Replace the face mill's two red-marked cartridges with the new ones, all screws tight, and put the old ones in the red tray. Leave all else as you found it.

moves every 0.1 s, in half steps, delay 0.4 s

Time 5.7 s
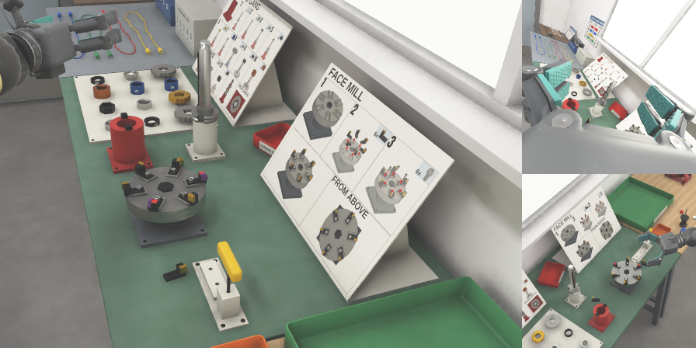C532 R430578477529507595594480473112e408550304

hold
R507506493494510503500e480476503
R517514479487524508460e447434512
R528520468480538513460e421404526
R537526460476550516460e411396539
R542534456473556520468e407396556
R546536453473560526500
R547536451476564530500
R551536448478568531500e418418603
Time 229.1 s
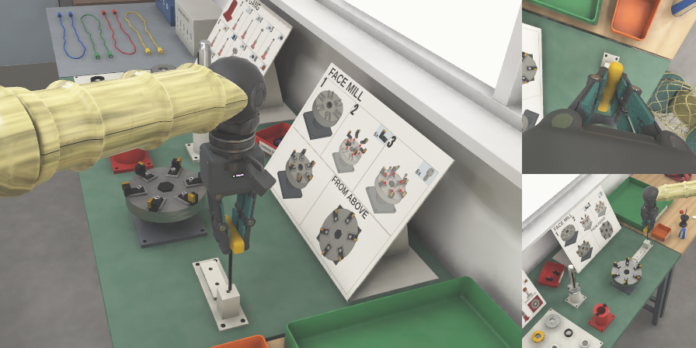C532 R495634414503600494407500464017e422557323

R498498502
hold
hold
hold
hold
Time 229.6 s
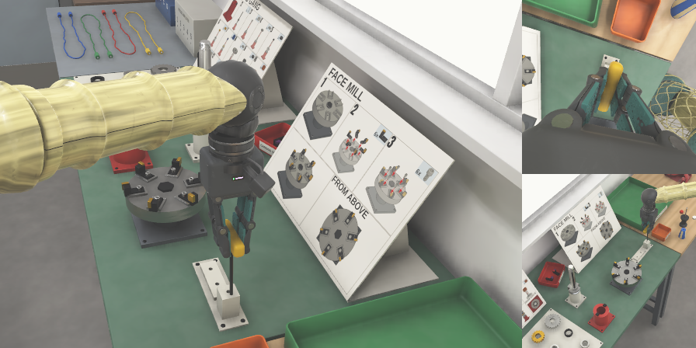C532 R495635414503600493407500464017e422557324

hold
R500500500
R500504500
R498508500
R498514500
R500500500
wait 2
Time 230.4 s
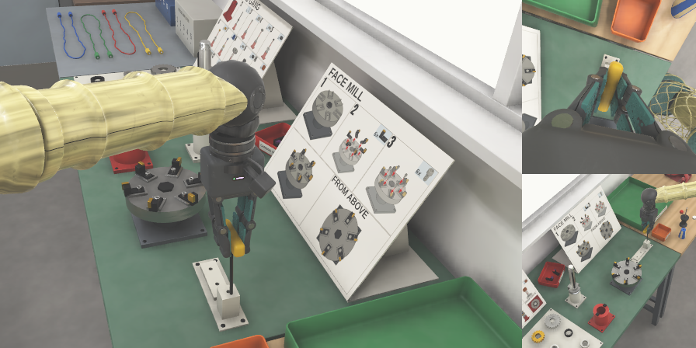C532 R495636414503600493407500464017e422557324

hold
hold
hold
hold
R498506500
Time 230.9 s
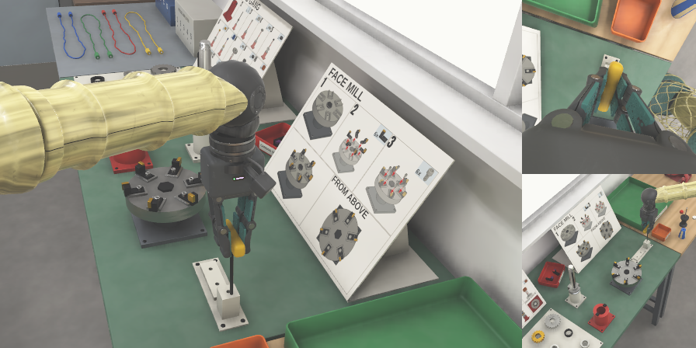C532 R496636414502600493407500464017e422557324

R498510500
R500514500
R500500500500500500500
hold
hold
hold
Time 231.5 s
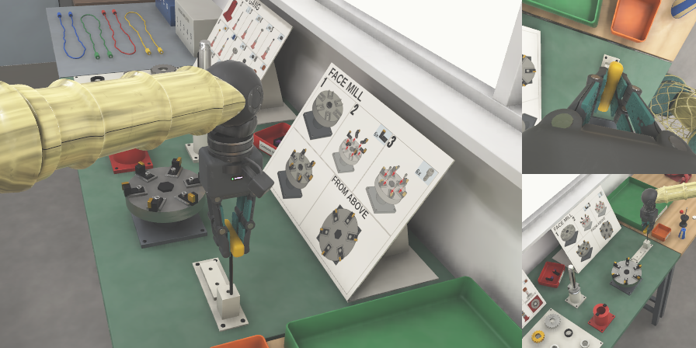C532 R495636414503600493407500464017e422557324

R500500502
hold
hold
R498496500
R498492500500502500500
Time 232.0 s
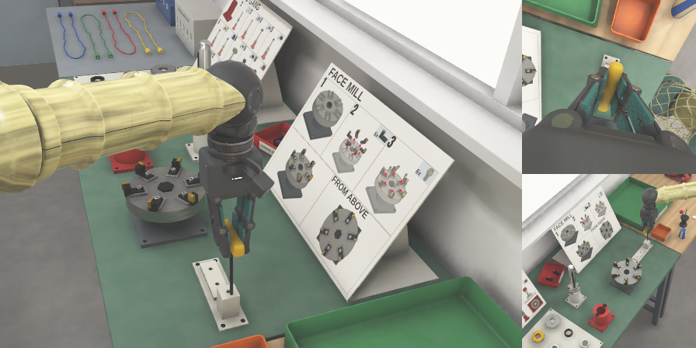C532 R496636414503600493407500464017e422557324

R498490500504502501500
R498492500507500503500
R498496498508498503500
R498500498508498503500
R498500498505500503500
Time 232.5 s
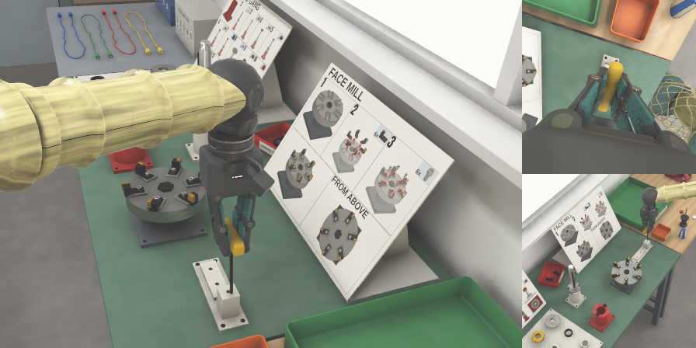C532 R495634414503600494406500465017e422557323

R498500500502500502500
hold
R498498500
hold
hold
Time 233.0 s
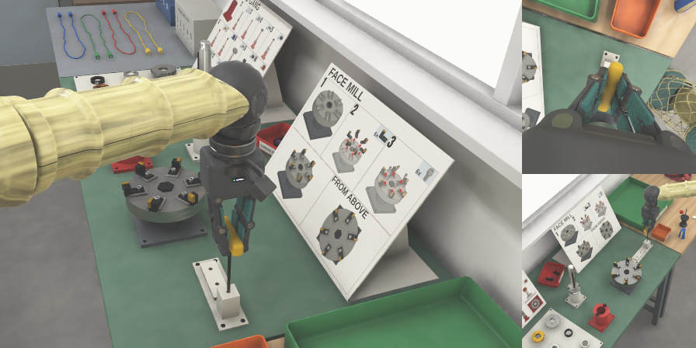C532 R495634413500600500407500464017e422559320

hold
R498502502
R498506502
R500508500
R500508500
R498510500
R498510500
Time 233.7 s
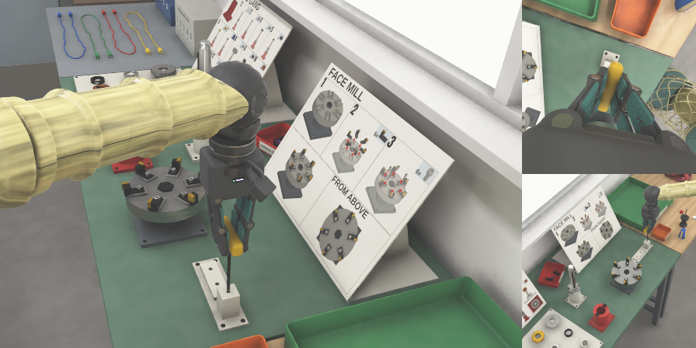C532 R495635414500600500407500464017e422559320

R500510500
R500510502
R500510502
R498510500
R498510500
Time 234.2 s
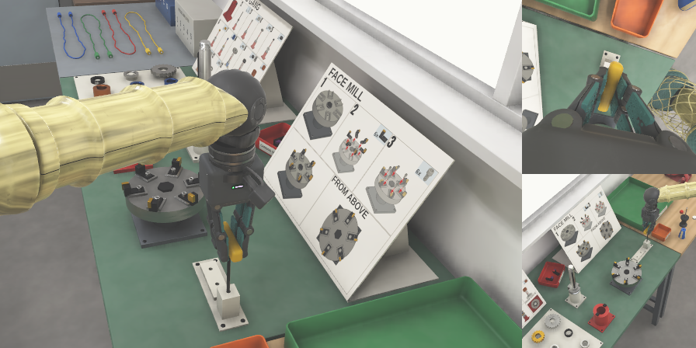C532 R495638413500600500407500464017e422560320

R500510500
R500510500
R498510500
R498510500
R500510500
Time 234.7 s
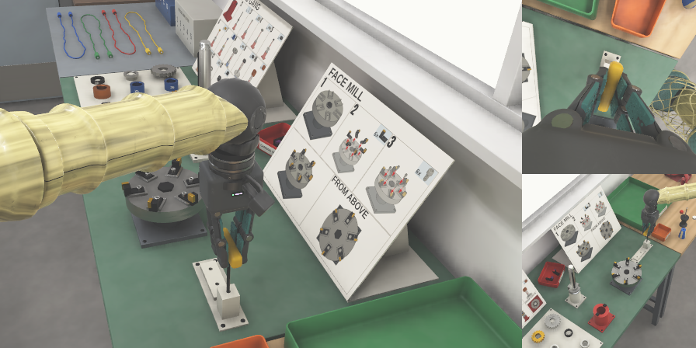C532 R495641413500600500407500464017e423561320

R500510502
R498510502
R498510500
R498510500
R500510500
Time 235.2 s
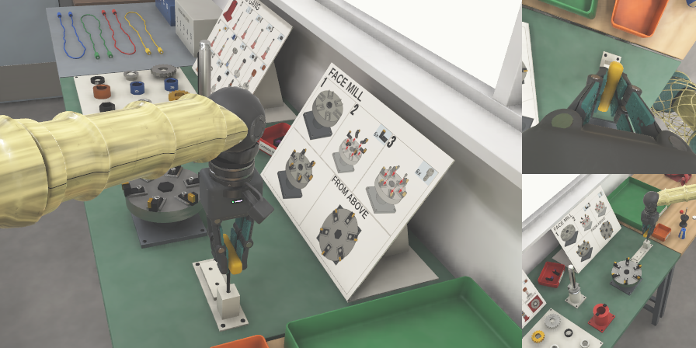C532 R495644413500600500407500464017e424562320

R500508500
hold
hold
R498500502500500500517
hold
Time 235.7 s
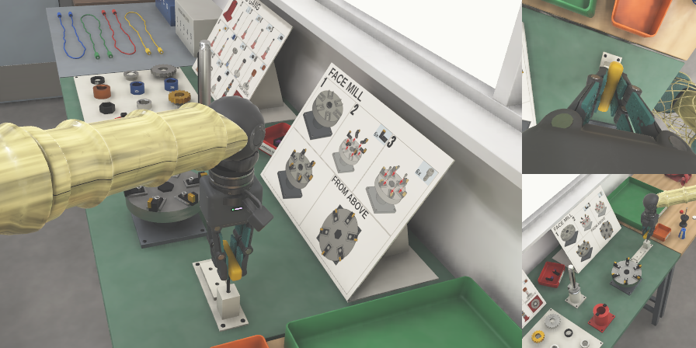C532 R495647413500600500407500464017e424563320

hold
hold
hold
R500500500
hold
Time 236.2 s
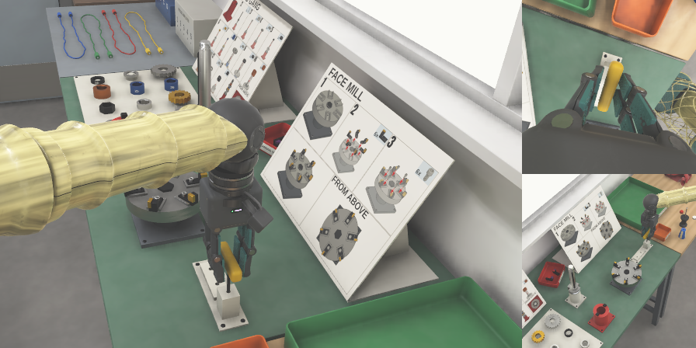C532 R495647413500600500407500464034e424563320

hold
R498486500
R498470500
R498454502
R498446500498498500540
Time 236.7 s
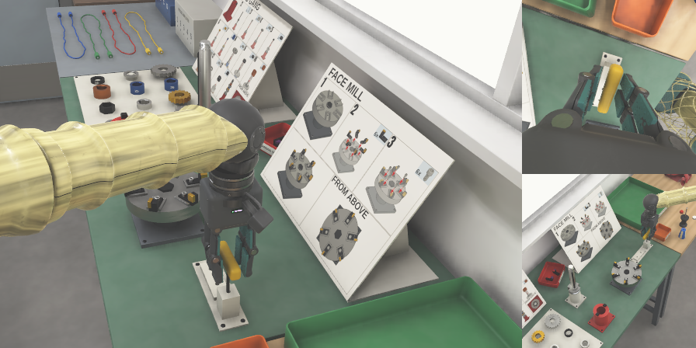C532 R495647413500600500407500464034e424563320

R488440498487486496540
R473436494474474488540
R452434489460458475523
R435434485451444467500e447426510
R428438480450438459500
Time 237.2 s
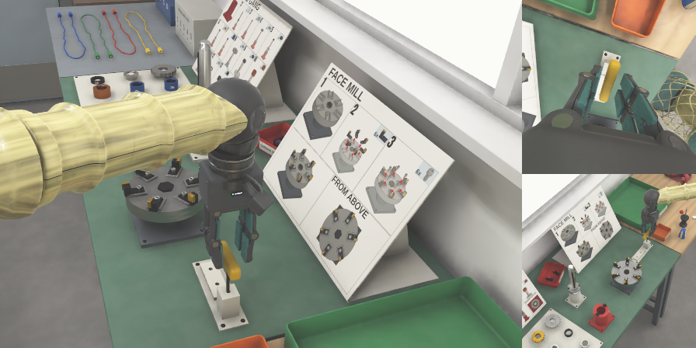C532 R494635413501600497409500460057e421557321

R432448476455436454500
R436460477463442453500
R443474480471450456500
R460494486481464466500
R474508488489476477500
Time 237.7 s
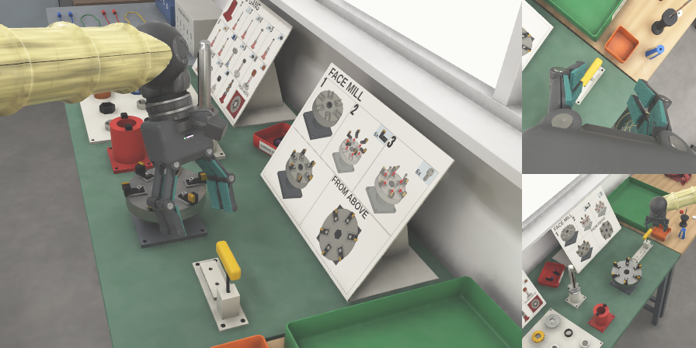C532 R478619408544584469441501420080e406538320

R487508494494488489500
hold
hold
R500500502
hold
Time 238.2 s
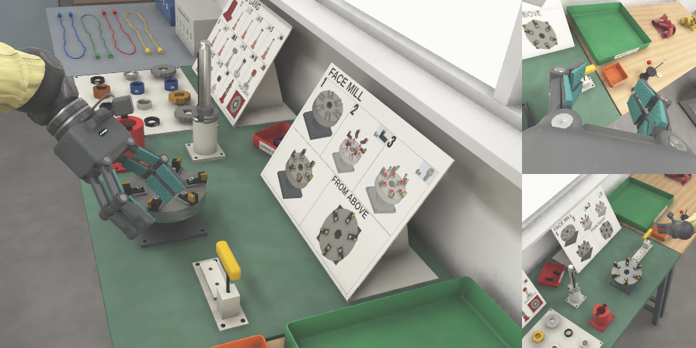C532 R468616404574563476469500405080e396533312

hold
hold
hold
hold
hold
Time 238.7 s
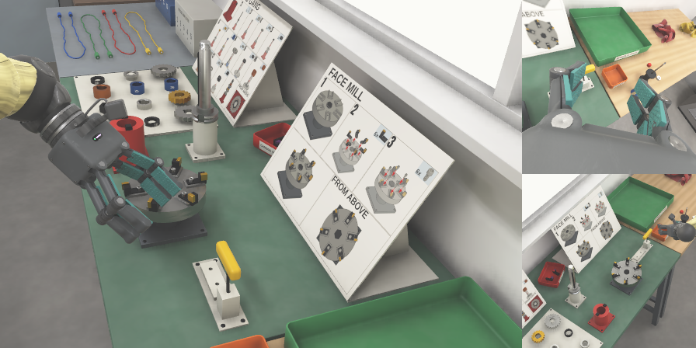C532 R468616404574563475468500405080e396533312

hold
hold
hold
hold
hold
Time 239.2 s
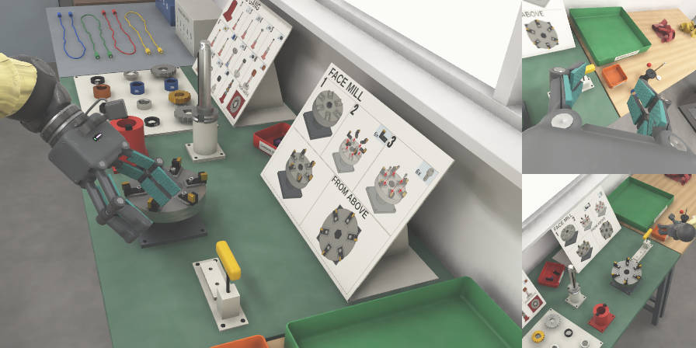C532 R468616404574563475468500405080e396533312

done
